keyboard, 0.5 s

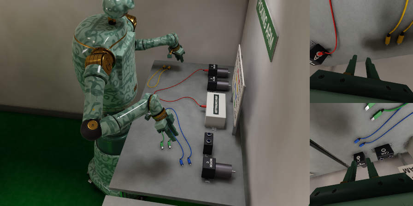R 82 969 978, 52 83 -19, 32 2 95, 29. L 169 1038 1826, 33 90 29, -69 2 72, 27. Base. Camera 1932, -1 62 79, 100 1 0

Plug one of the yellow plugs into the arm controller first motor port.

L> a61 f29 w22 i3 q19 l2
